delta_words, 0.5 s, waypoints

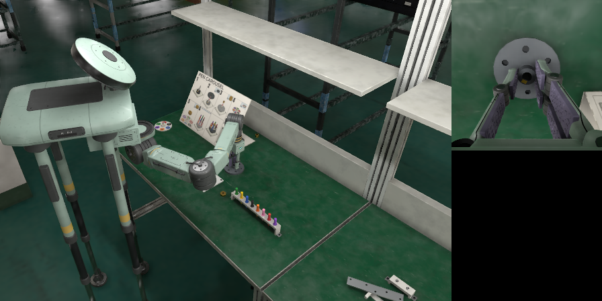R 42 1183 1470, 0 100 0, -62 0 79, 24. Base. Camera 2013, 0 60 80, 100 0 0

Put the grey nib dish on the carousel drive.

R left 15 up 53 near 10 cw 7 close 10 B500500500
